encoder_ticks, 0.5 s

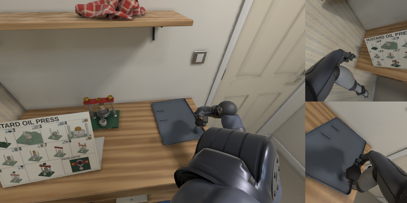R joints -30 19 64 118 43 -79 -5, 230 -595 105, 0 1 -100, 82 -57 0, 44, tips 15 17 124, 24 76 125, 6 75 125, -10 40 61, -21 39 55. L joints 88 51 -55 105 68 -98 45, 556 253 428, 0 0 -100, -100 0 0, 96, tips 15 12 123, 21 -106 124, 4 -106 125, -13 -107 122, -28 -104 102. Torso joints 800. Base. Head -47 41. Camera 108 -62 670, 51 -55 -66, -73 -68 0
1711,2268,2779,3396,2535,1150,1990,44,15,17,124,24,76,125,6,75,125,-10,40,61,-21,39,55,3052,2633,1417,3244,2825,933,2560,96,15,12,123,21,-106,124,4,-106,125,-13,-107,122,-28,-104,102,800,0,0,2048,1513,2515

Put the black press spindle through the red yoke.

1699,2351,2807,3392,2651,1096,1930,29,16,30,122,24,68,124,6,68,124,-10,41,57,-21,39,52,3052,2633,1417,3244,2824,933,2560,96,15,12,123,21,-106,124,4,-106,125,-13,-107,122,-28,-104,102,800,0,0,2048,1514,2514
